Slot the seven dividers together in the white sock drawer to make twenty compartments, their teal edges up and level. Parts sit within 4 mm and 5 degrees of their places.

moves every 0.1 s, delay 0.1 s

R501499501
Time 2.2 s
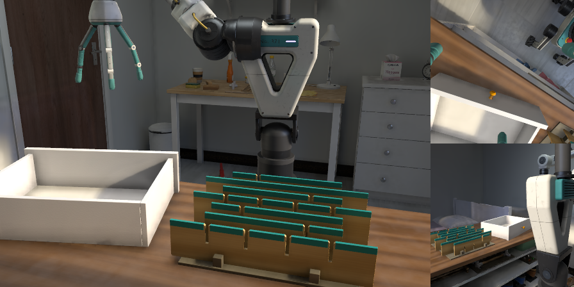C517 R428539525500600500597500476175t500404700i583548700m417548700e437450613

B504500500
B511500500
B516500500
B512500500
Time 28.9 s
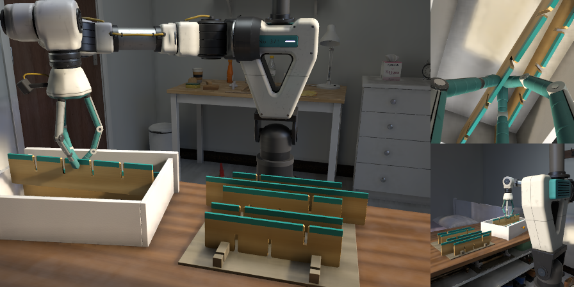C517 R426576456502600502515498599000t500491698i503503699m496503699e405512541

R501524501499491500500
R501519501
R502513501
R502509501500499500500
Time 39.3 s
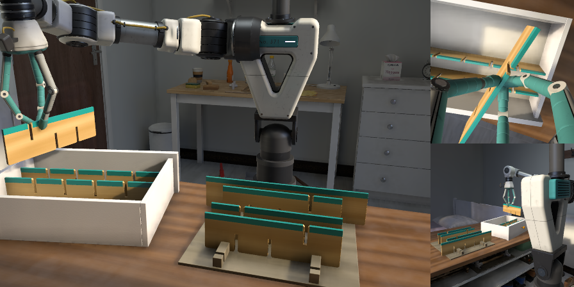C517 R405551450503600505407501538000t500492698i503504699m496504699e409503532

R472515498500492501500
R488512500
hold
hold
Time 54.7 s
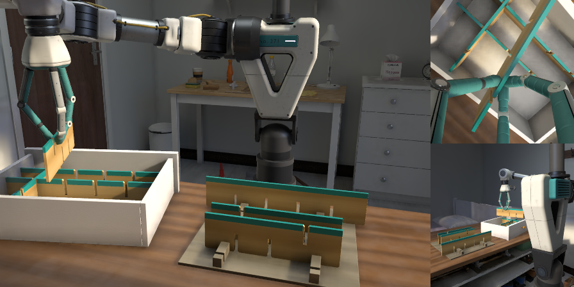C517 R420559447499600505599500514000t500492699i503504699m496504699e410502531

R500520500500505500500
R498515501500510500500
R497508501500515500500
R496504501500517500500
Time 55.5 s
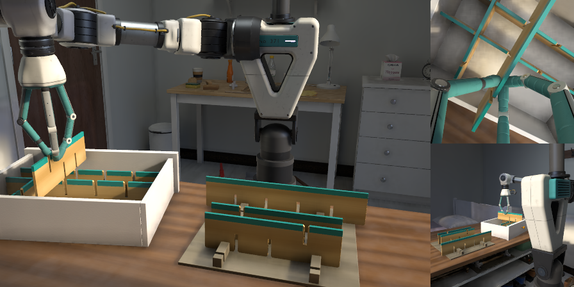C517 R418567447501600506600499492000t500492699i503504699m496504699e409505531

R501516500
R501523501
R501528501
R502530501
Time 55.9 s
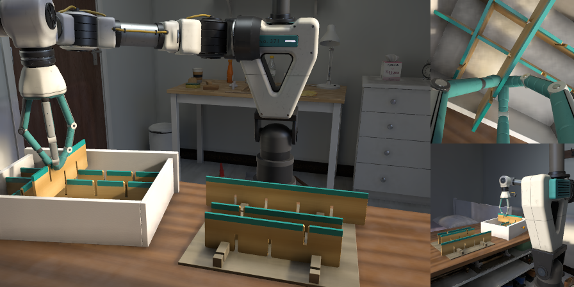C517 R418574447501600506600499491000t500492699i503504699m496504699e409508531

R502528501
R502526501
R501520501e499506502
R501514501
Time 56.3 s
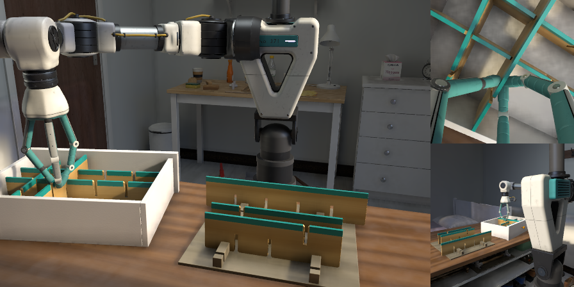C517 R418583447501600506600499491000t500492699i503504699m496504699e409511532

hold
hold
hold
Rt500520492i477485487m524485487
Rt500507498i492495497m508495497
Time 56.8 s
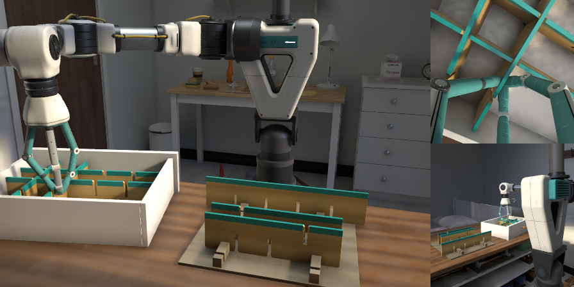C517 R418585447501600506600499491002t500491699i505505699m495505699e409511532

Rt500499500i501500500m499500500
Rt500499500i501500500m499500500
Rt500499500i501500500m499500500
Rt500498499i501500499m499500499
R502499501t500495500i506503500m494503500
Rt500493500i509503500m492503500
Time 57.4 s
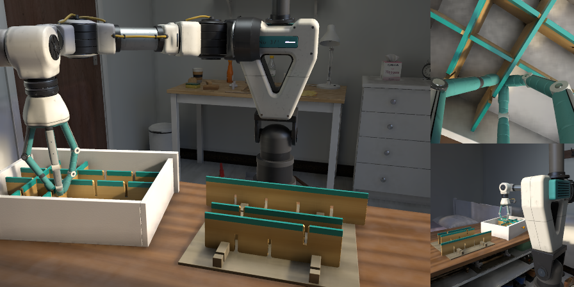C517 R418585447501600506600499491012t500486699i509507699m491507699e409511532

Rt500496501
Rt500500501i503500500m497500500
R501497501t500501500
R501491501
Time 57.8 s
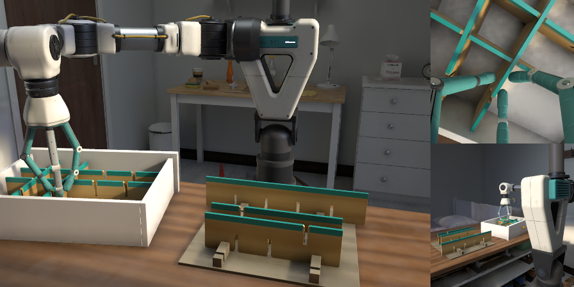C517 R418585447501600506600499491019t500484700i514508699m486508699e409511532

R502482500
R505466499
R512454498500499501500
R527453494499493501500
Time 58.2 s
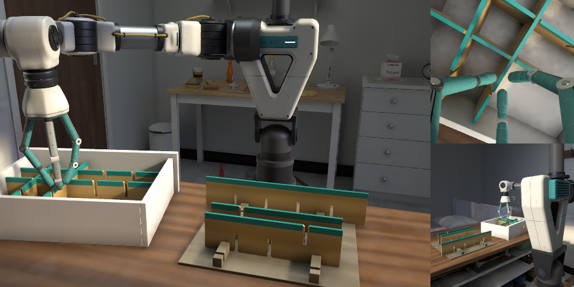C517 R419577446501600506600499491019t500484699i514508699m486508699e409508531

R542460491499486501500
R554473488499480500500
R559484487500476500500
R561492486500475500500e515494473
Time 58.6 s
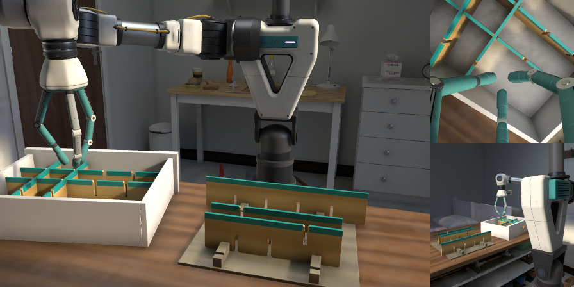C517 R433566443499600505599500510019t500484699i514508699m486508699e412504525

R561496486499475500500
R561498486499475499500
R561499486499475499500
R561499486499475499500
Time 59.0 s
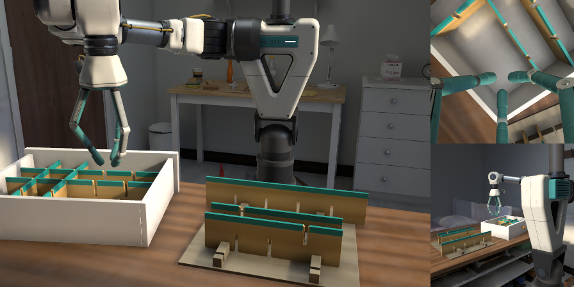C517 R453566438499600504593500538019t500484699i514508699m486508699e418503516

R561499486499475500500
R561499486499475500500
R561500486499475499500
R561501486499475499500
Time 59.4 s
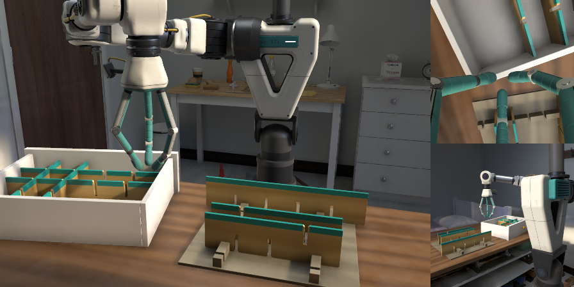C517 R472566433498600502578500562019t500484699i514508699m486508699e426502506

R560503486499475499500
R560505486499475499500e531499471
R560507486499475499500e532501472
R559510487499475499500
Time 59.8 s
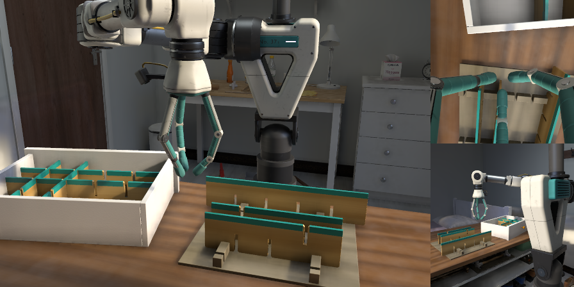C517 R492567428498600501557500582019t500484699i514508699m486508699e437502496

R559512487499475499500
R557515487499477499500
R554516488499480499500
R544514490499486499500
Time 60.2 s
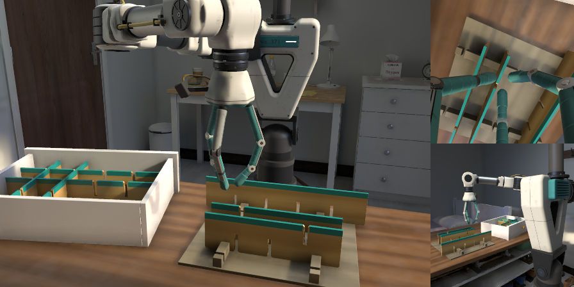C517 R510572424499600500534500594019t500484699i514508699m486508699e449504487

R533510493
R519505496
R509502499500499500500
hold
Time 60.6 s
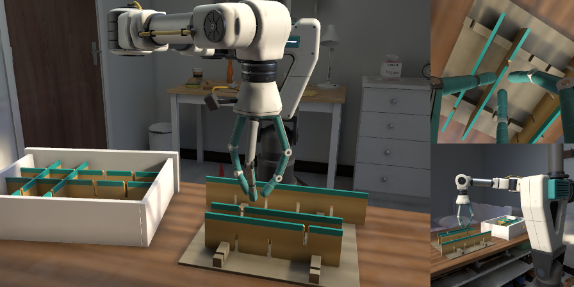C517 R519575422500600500527500596019t500484699i514508699m486508699e455506483

hold
hold
R501504501
R501509501499500500500
R501517501
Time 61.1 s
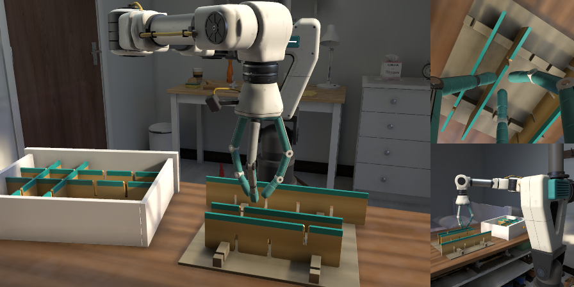C517 R519576422500600500527500596019t500484699i514508699m486508699e455507483

R501520501
R501520502
R501516501
R501510501
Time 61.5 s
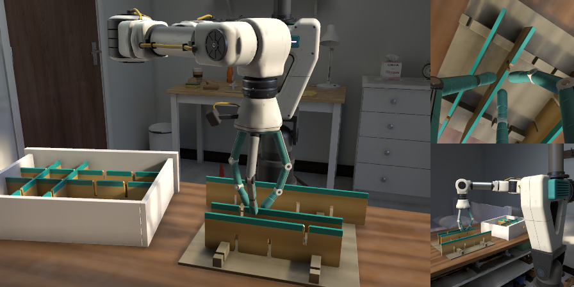C517 R519583422500600500527501596019t500484699i514508699m486508699e454510484

hold
hold
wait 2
Rt500504500i496498500m504498500
hold
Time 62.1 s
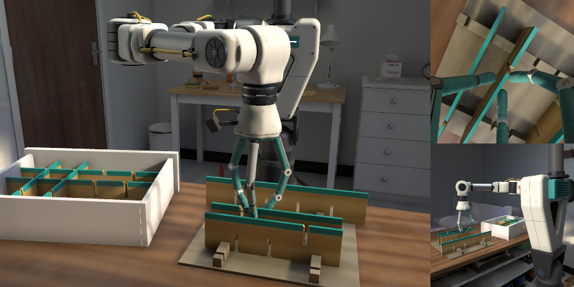C517 R519584422500600499527501596019t500484699i514508699m486508699e454511484

Rt500504500i496498500
Rt500504500i496498500m504498500
Rt500504500i496498500m504498500
Rt500501500i496497500m504498500
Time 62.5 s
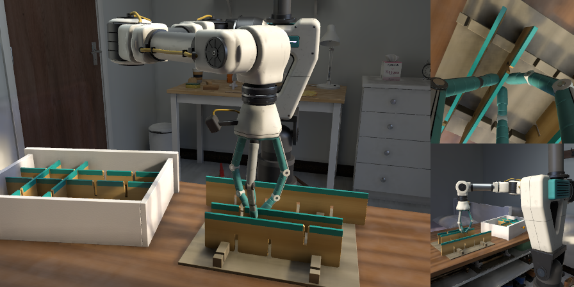C517 R519584422500600499527501596008t500489699i509505700m491506699e454511484

Rt500499500i501500500m504497500
Rm504497500
Rm504497500
Rt500510497i487492495m510493495
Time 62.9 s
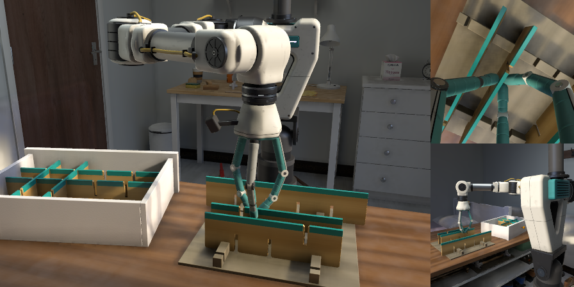C517 R519584422500600499527501596006t500488700i509505700m495504700e454511484

Rt500521492i474485488m522486488
Rt500528487i466480481m531481480
R501495501
R501487501
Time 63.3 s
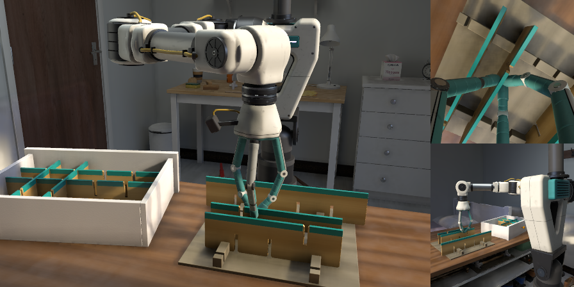C517 R519584422500600500527501596000t500492698i504503698m497503699e454511484

R501474501
R501458501t500525489
R500444501
R498434502
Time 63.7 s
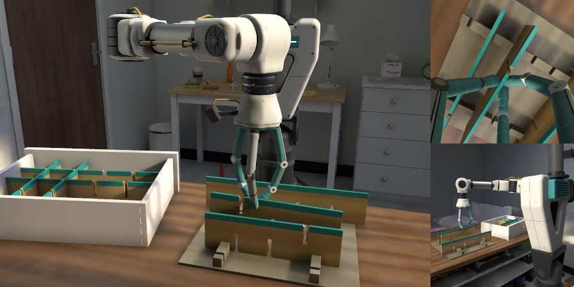C517 R519576422500600499527501596000t500492698i504503698m497503699e454505484

R490435504500496500500
R477444507500489499500
R465458511500483499500
R458471513500478499500
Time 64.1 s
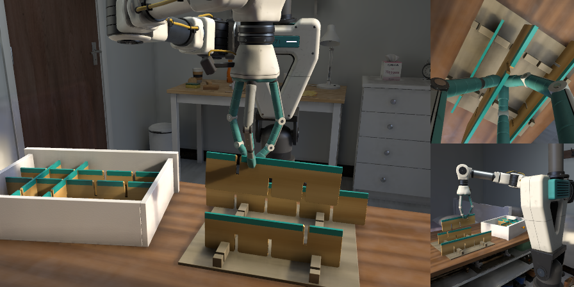C517 R514556423500600499521501598000t500492698i504503698m497503699e451497487

R455481514500476500500
R455488514500475500500
R454493514500475500500
R454496515501475499500
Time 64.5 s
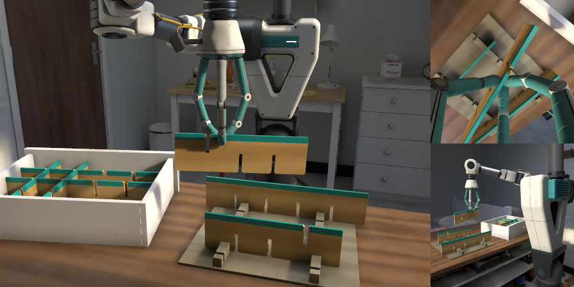C517 R499550427501600499494501600000t500492698i504503698m497503699e440496494

R454498515501475499500
R454498515501475499500
R454498514500475500500
R454498514500475500500
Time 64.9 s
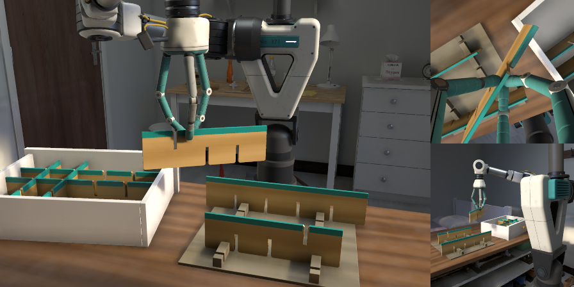C517 R484550432503600500466501594000t500492698i504503698m497503699e430498502

R454499514500475500500
R454499514501475500500
R453499514501475500500e479503526
R453498515501475500500e480501527
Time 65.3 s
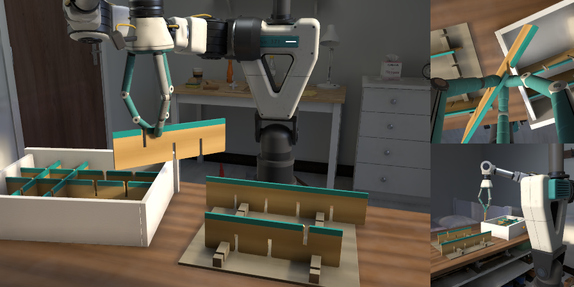C517 R468550436503600501441501581000t500492698i504503698m497503699e422500511

R454498515501475499500
R454498515501475499500
R454500514501475499500
R454501514501475500500
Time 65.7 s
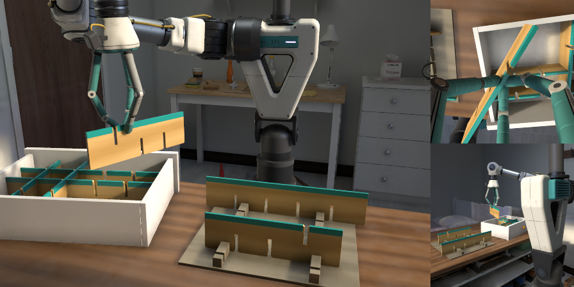C517 R453550441504600503421501561000t500492698i504503698m498503699e417500519

R455503514501476500500
R456506514501477500500
R463510511500482500500
R474514508500488500500
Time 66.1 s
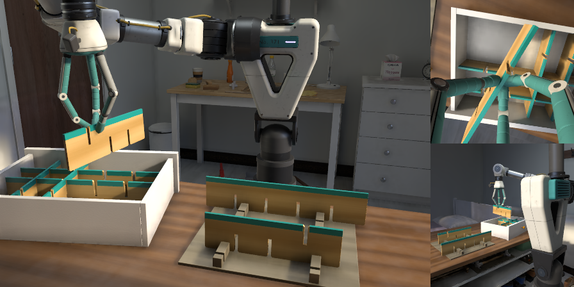C517 R437551445503600505408501538000t500492698i504503698m498504699e412502525

R486513505500494501500
hold
R500503501
hold
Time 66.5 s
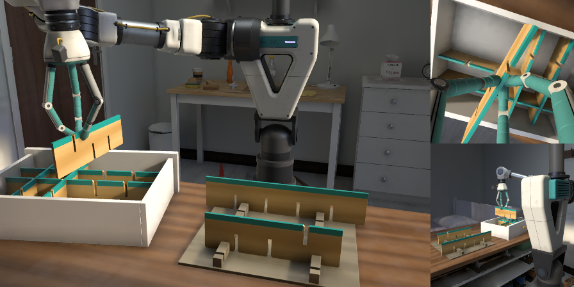C517 R432556446502600505405501531000t500492698i504503698m498504699e411504527

R502499501500500500500
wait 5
R502498501
hold
hold
R502504501500500501500
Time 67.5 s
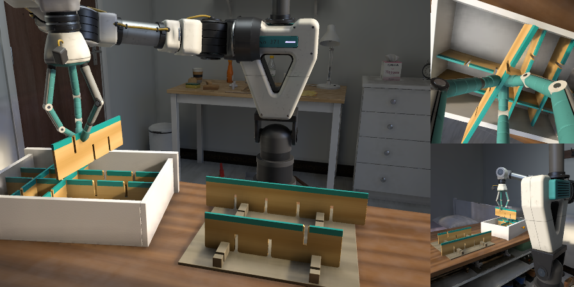C517 R432556446502600505405501531000t500492698i504503698m498503699e411504527

R502511501500500503500
R502520501
R502523501501499503500
R503521501500495502500
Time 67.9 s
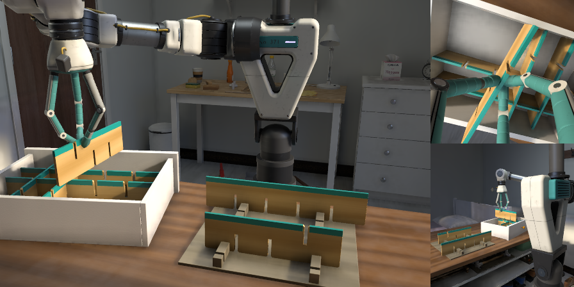C517 R432561446500600505405498531000t500492698i504503698m497503699e411505527

R504515500500491501500
R505508500500486500500
R506503499500485500500
R505502500500487500500
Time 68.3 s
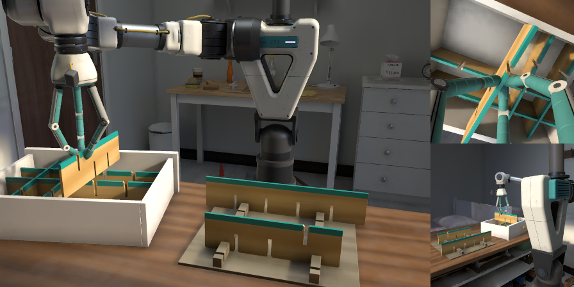C517 R433565446498600506402497519000t500492698i504503698m498504699e411507527

R504502500500491500500
R503505501
R502510501
R502517501
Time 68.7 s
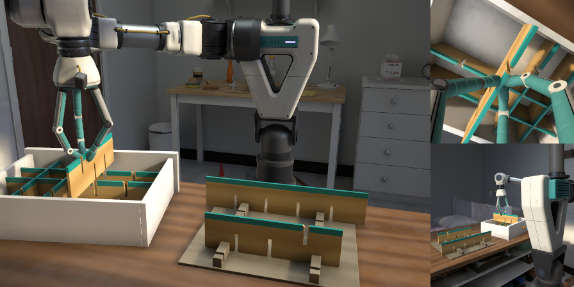C517 R434567446498600505401497511000t500492698i504503698m498503699e411508527

R501523501
R501528501e498509504
R501530501
R501528501
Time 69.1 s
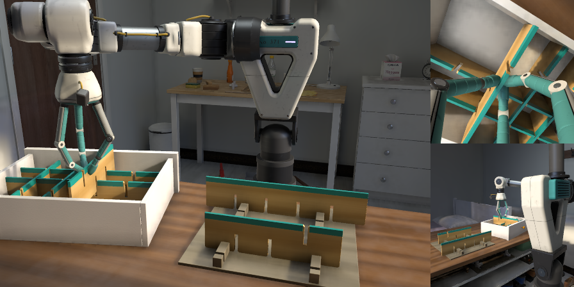C517 R434576446498600506401497511000t500492698i504503698m498503699e411511527

R502525501
R502520500
R501514501
R501507501
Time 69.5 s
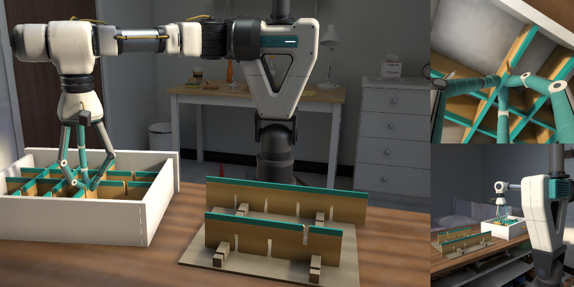C517 R434584446498600506401497511000t500492698i504503698m498504699e411513527

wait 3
Rt500519492i476485487m523485487
Rt500507498i491495497m508495497
Rt500499500i501500500m499500500
Rt500499500i501501500m499501500
Rt500499500i501500500m499501500
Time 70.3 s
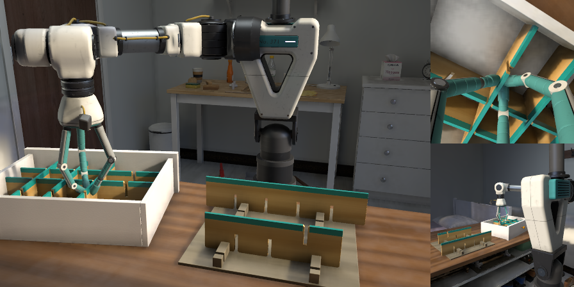C517 R434585446498600505401497511005t500489699i507505699m495505700e410514528

Rt500499499i501500499m499501499
Rt500495500i505502500m495502500
Rt500493500i506503500m492503500
Rt500495501
Rt500499501i503501500m496501500
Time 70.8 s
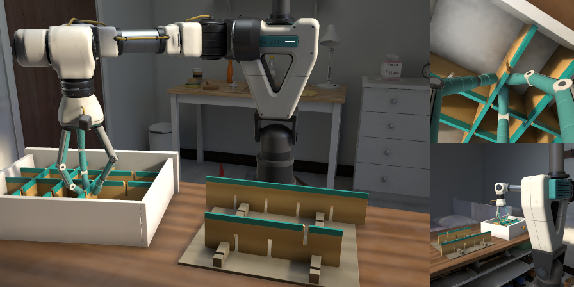C517 R434585446498600506401497511016t500483699i512507699m489508699e410514528

R501497500t500502501m498500500
R501491500
R502481500t500501500
R506465499
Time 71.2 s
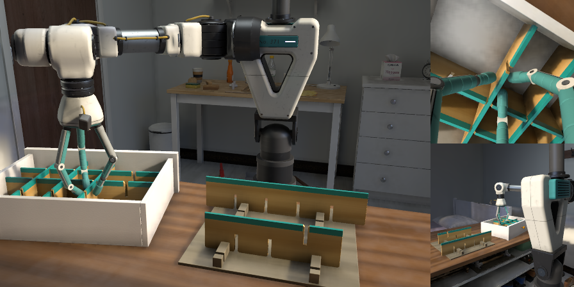C517 R434584446498600506401497511019t500484700i513508699m486508699e410513528

R513453497499502500500
R525453491499508500500
R537461487500516500500
R545475483500522500500
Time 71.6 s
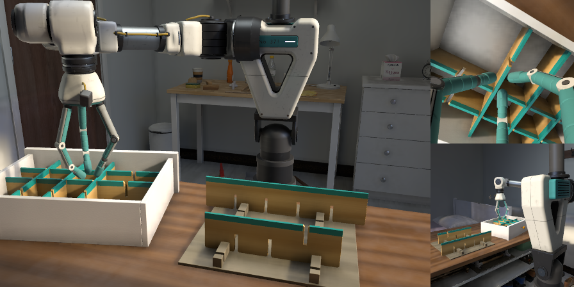C517 R440569443499600505402498518019t500484699i513508699m486508699e413508523

R548485482500524500500
R548492482499525500500e518494472
R549496482499525500500
R549498482499526500500
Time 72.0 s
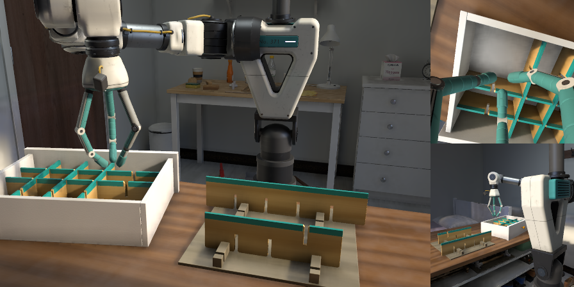C517 R455565437500600505410498544019t500484699i513508699m486508699e419506514

R549499482499526500500
R549499482499526500500
R549499482499526500500
R549498482499526500500
